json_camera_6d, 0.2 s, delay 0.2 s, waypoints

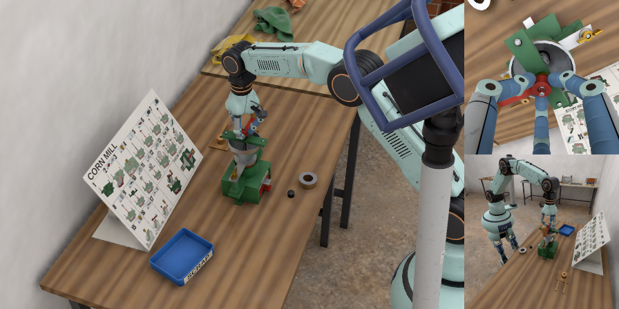R 35 -69 1617, 6 73 68, -99 14 -6, 20, tips 0 -17 147, 15 9 147, -17 10 146. Base. Camera 2075, -6 -74 -67
{"arm": {"position": [0.035, -0.069, 1.617], "rotation": [0.142, 0.667, -0.732, -0.988, 0.143, -0.062], "gripper": 0.020, "thumb": [0.000, -0.017, 0.147], "index": [0.015, 0.009, 0.147], "middle": [-0.017, 0.010, 0.146]}, "base": [0.000, 0.000, 0.000]}

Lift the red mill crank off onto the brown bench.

{"arm": {"position": [0.035, -0.076, 1.609], "rotation": [0.150, 0.737, -0.659, -0.983, 0.185, -0.017], "gripper": 0.003, "thumb": [0.000, -0.003, 0.140], "index": [-0.003, -0.002, 0.136], "middle": [0.001, 0.000, 0.137]}, "base": [-0.001, 0.000, 0.000]}
